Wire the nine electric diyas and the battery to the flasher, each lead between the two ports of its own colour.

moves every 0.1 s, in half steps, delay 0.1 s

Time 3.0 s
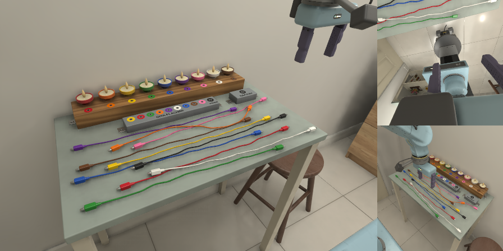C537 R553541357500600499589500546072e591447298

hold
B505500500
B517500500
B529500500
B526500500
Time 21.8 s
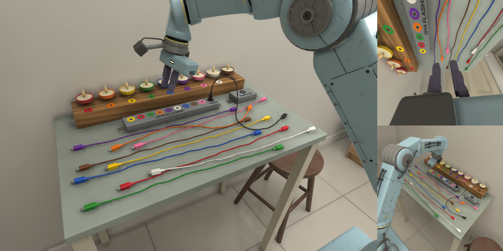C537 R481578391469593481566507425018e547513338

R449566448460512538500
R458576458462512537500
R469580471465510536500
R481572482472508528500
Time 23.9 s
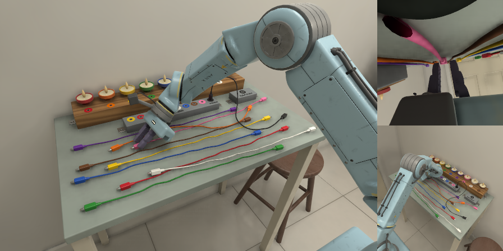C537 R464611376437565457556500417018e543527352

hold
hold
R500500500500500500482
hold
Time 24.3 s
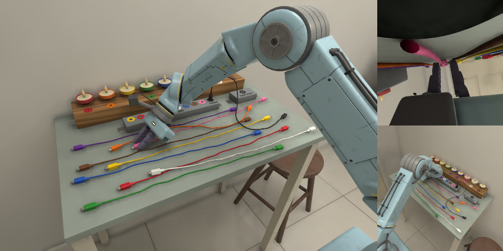C537 R464611376437565457556500417018e543528352

hold
hold
hold
hold
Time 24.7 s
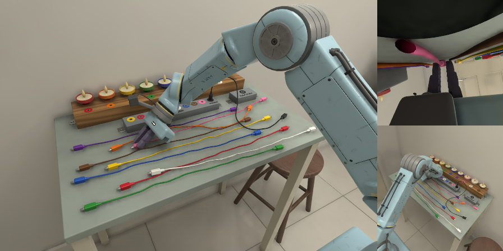C537 R464611376437565457556500417011e543528352

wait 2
R500484500501500498500
R501466503504500495500
R506446507516496487500
R514432514526494476500
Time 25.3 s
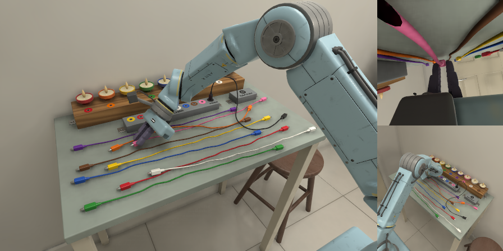C537 R464608376438567458556500417011e543526351

R526424527535490466500
R540424541539490461500
R551434556539490459500
R559446564539490459500
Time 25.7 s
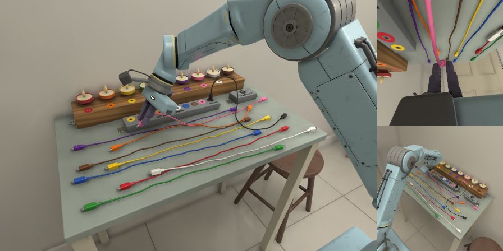C537 R469593382458586473562506422011e542517339

R563462570539490459500
R567470571541488460500
R568478574541488460500
R569484576541490460500
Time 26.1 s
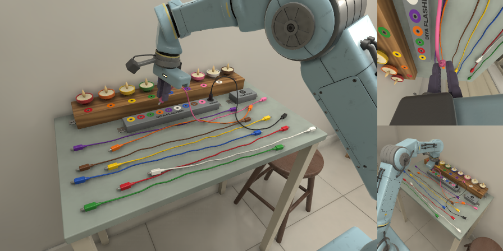C537 R485582398490599502572509431011e540516334

R569494576542490458500
R569502576540488458500
R569514576539488459500
R565528575539490461500
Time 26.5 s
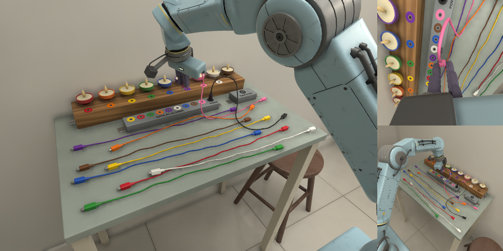C537 R499581414517593532580506440011e536518332

R553544561535490464500
R541554548531492471500
R526552532517496483500
R516544519
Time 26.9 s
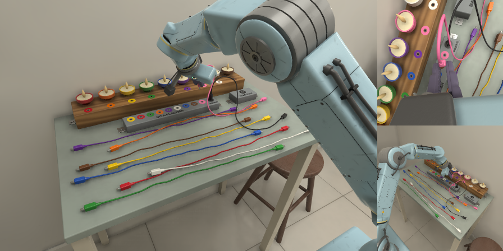C537 R510590426534577554584501446011e529524331

R509534510
R504524506
hold
hold
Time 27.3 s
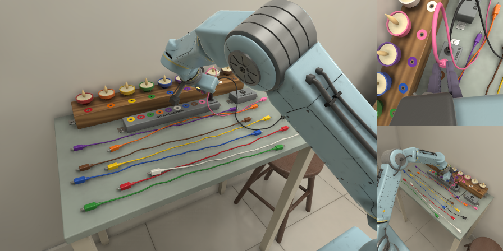C537 R511596429535576555584500446011e528526333

hold
R498514499501498498500
R499524497499498497500
R499526497
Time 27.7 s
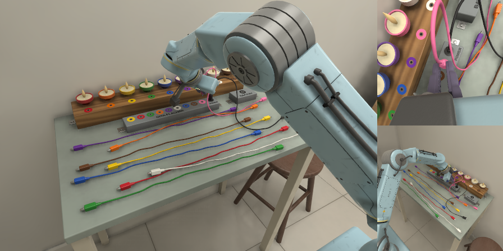C537 R511598429535576555585499447011e526528333

R500520500
R500518500
R500518500
R500518500
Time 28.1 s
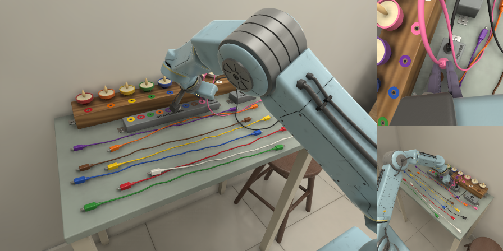C537 R511602428535576555585499447011e525529334

R500524500
R501526498
R501526498
R501526498
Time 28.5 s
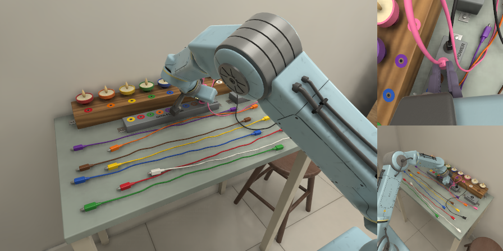C537 R511604429535575556585499447011e524530334

R500524500
R500512500
R500500500
R501498498
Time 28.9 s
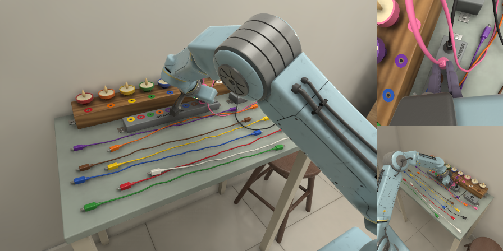C537 R511604429536575556585499447011e524531333

R501496498
hold
hold
R501496498500500500510
R501496498500500500504
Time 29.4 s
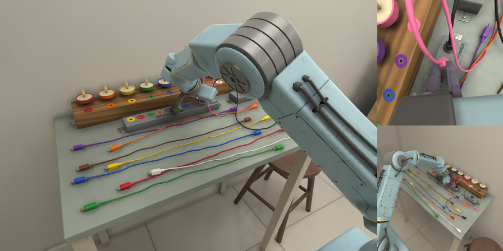C537 R511604429535576555585499447011e525530334

hold
hold
R498492495
R491482486
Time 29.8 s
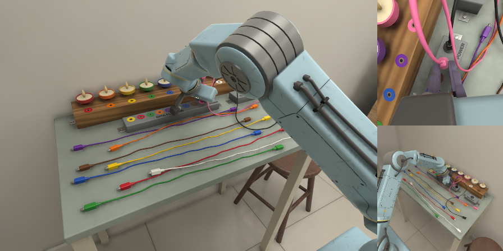C537 R511604428535576555585499447015e525530334

R482464476500500500503
R476446467
R473422464493504506500
R470404462482508519500
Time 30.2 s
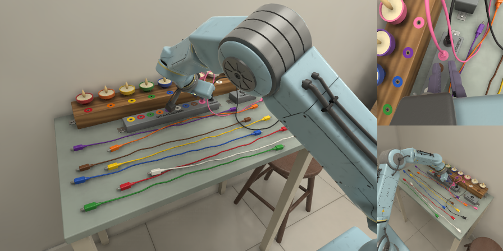C537 R508597424535576555585499447015e526526329

R460404454471512530500
R440418438467512536500
R418442423463514539500
R409464413463514541500
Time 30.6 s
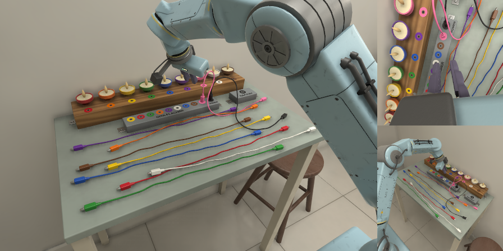C537 R496576411519592534579506439018e535517329

R406486410463514541500
R403496407462514543500
R403508407460514542500
R405516407460514542500
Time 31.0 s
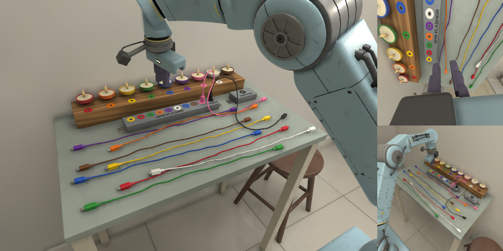C537 R476573391492599507569510429018e536516328

R407526408460514542500
R408536411462516543500
R412550417463516541500
R419564421463514541500
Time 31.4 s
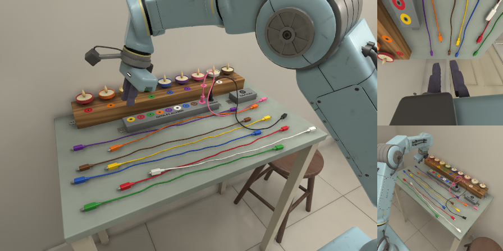C537 R456579372462591482558508419018e535516328

R433576435463514539500
R448582452467512534500
R465576469475510527500
R481564484485508518500e489528528
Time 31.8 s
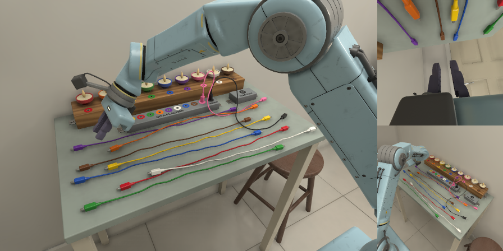C537 R443595359438571466549501413018e533522334

R490546492492504510500
R495534496
R498522499
hold
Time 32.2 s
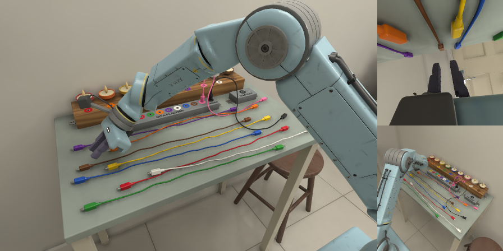C537 R441604357433565464547499411018e532525337

hold
hold
R487508495500502500500
R474516490
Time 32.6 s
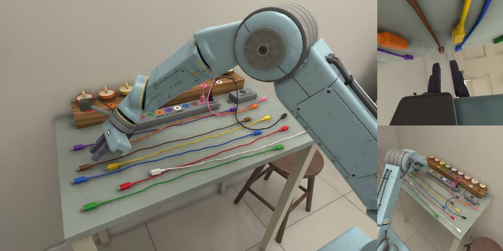C537 R441604357433565464546499411018e532525337

R471524487502502501500
R478522491
R483520493499502502500
R491518496
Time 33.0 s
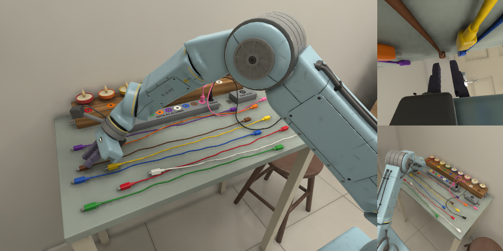C537 R435609354432565466545500411018e527530337

R496514499
R496510499
hold
hold
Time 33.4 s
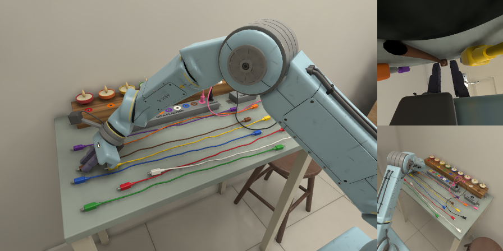C537 R434612354432565466545500411018e526531337

R501500498500500500482
hold
R500500500
hold
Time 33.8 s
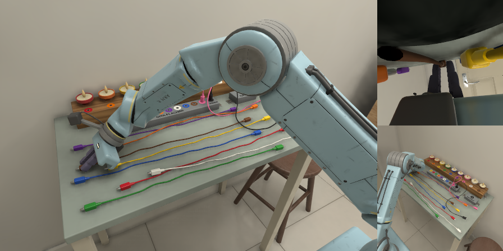C537 R434612354432565466545500411011e526531337

hold
hold
hold
hold
R502484501503500499500
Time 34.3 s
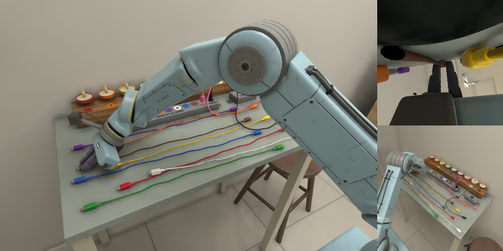C537 R434612354432565466545500411011e526531337

R503466503504498495500
R510446508511496489500
R519434516518494481500
R535418531524490471500
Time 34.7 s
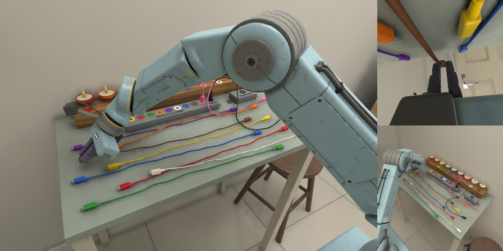C537 R436601356438572469547503412011e528525331

R552412548531488465500
R568420563534486462500
R579432572534486462500
R585446580535488460500
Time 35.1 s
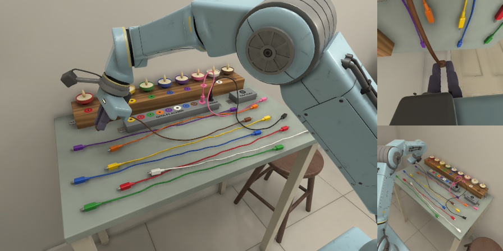C537 R448586366459590482557509418011e530520326

R590456584535488460500
R591468587535486460500
R593480592535486460500
R594490594536486458500
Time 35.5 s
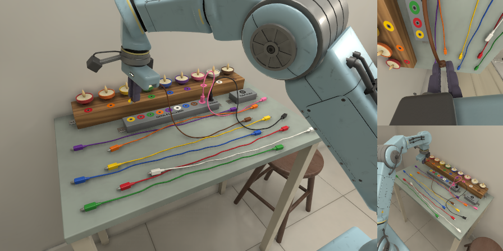C537 R467577385487599504568512427011e532518326

R595500597536486458500
R592512596535486460500
R590526593535486460500
R585542591535486460500
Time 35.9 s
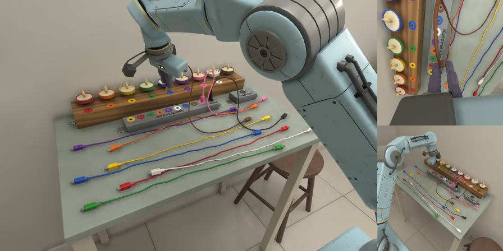C537 R487577405515594530578508437011e531519327

R575554583533488464500
R560560566527490470500
R542560546519492478500
R526552532511494487500
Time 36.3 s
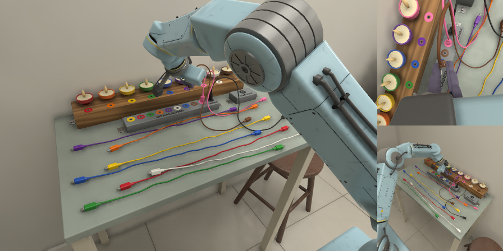C537 R501588421533580551584501445011e527524328

R514542518
R509530510
R504522506
R501514503
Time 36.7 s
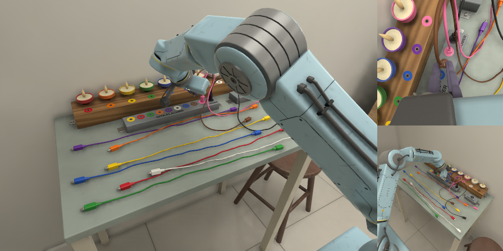C537 R504596425534577554585500447011e524529330

R500506500
hold
hold
R501510498501500498500
R499520497499502497500
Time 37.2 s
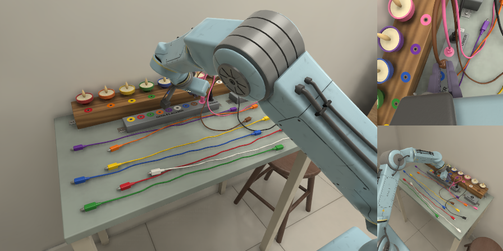C537 R504597425534577554585500447011e523529330

R498524499
R500520500
R500516500
R500516500
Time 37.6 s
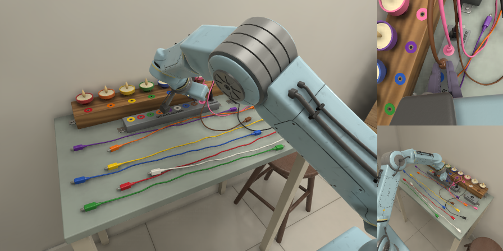C537 R504601425536576554584499446011e522531331

R500520500
R500522500
R500526500
R500528500
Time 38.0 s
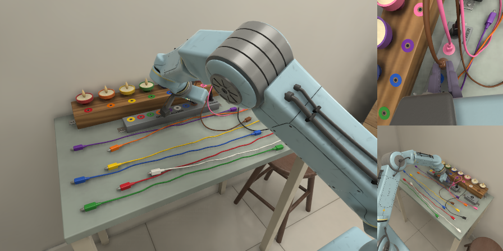C537 R504604425536576554584499446011e521533331

R501524498
R501522498
R500510500
R500498500
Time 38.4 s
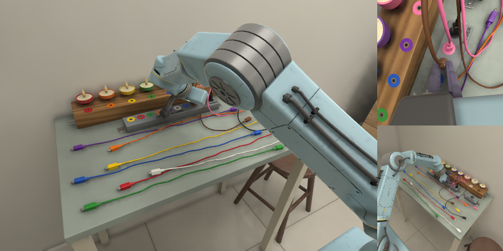C537 R504605425536576555584499446011e521533331

R500496500
hold
hold
R501496498500500500510
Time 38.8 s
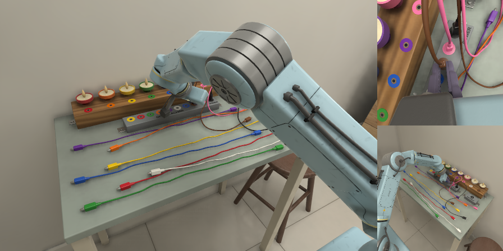C537 R504605425536577554584499446011e521533331

R501496498500500500504
hold
hold
hold
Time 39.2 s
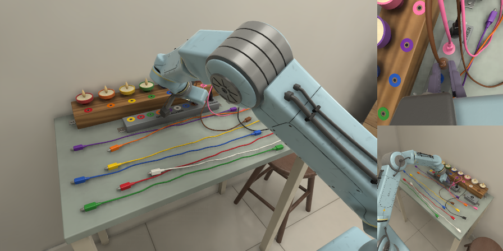C537 R504604425535577554584499446015e521533331

hold
R498492495
R491482486
R482464476500500500503
R476446467
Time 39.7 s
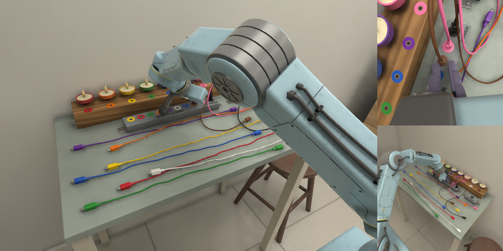C537 R502600422535577554584499446015e522531329

R472422461495502507500
R470404461483508521500
R461402451472514532500
R446420434468516539500
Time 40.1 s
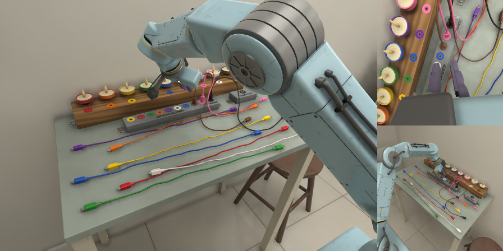C537 R497584415529584546582503443018e526524326

R428442414466516543500
R422464403464518542500
R417484399464518542500
R418498397464518544500
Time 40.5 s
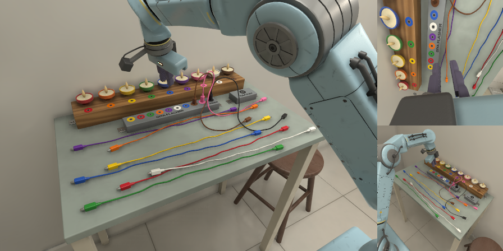C537 R479572393502598518570511429018e533516324

R420508396464516544500
R418518395464516544500
R419526398464518542500
R421536399464518544500
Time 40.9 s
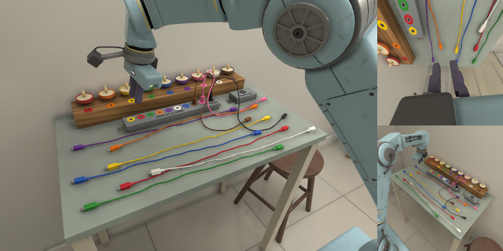C537 R462575371472596494556511418018e536512320

R427548405466518545500
R434560416467516541500
R443568431468516537500e493512512
R456578447472514534500e490520526
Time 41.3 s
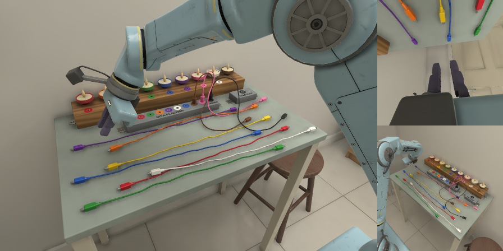C537 R448587352443579477543505410018e537512320

R469578464476512529500
R480566479484510519500
R489556489491506512500
R494538493496502505500
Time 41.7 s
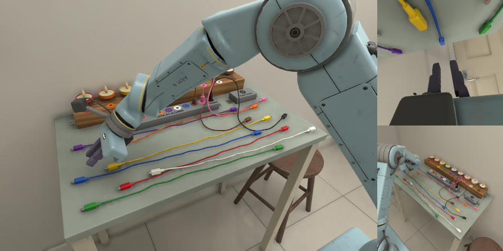C537 R443601347430566473536500407018e534517327

R498526499
R499512497
R500506500
hold
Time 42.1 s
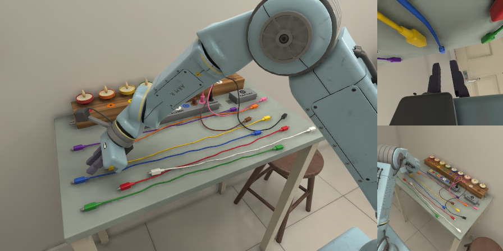C537 R442604346430565472536499407018e533519328

hold
R486508497499500502500
R473516492
R470522488502498501500
R476522489
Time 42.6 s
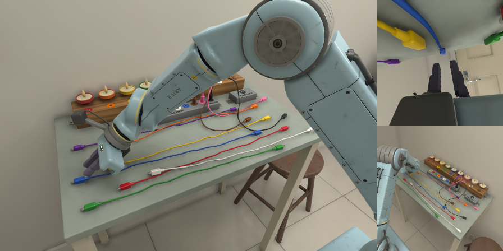C537 R439606345429565472536499407018e530522329

R482522495
R490518498499500502500
R494514498
R496510499
